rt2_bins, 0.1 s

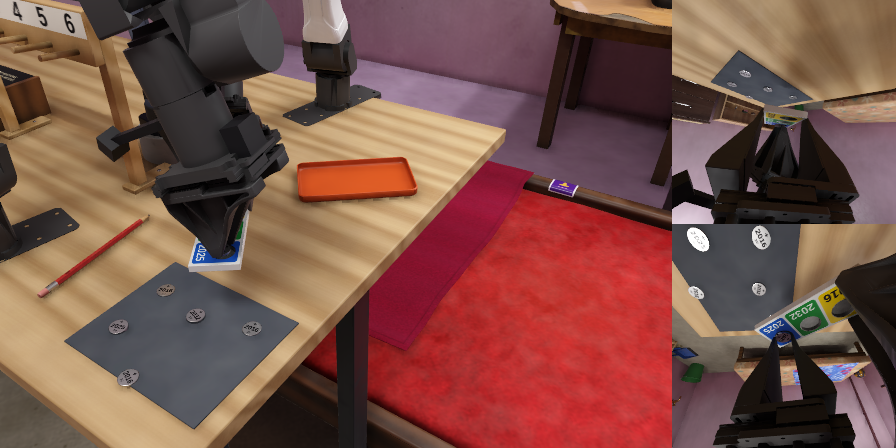R 359 -158 91, 32 13 -94, -39 92 0, 19. L 296 -104 83, 51 -46 -73, 68 74 1, 49. Camera 754 -385 421, -58 57 -58, 71 70 -2

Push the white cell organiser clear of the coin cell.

0 128 128 128 128 128 128 140 128 128 128 128 128 128 103
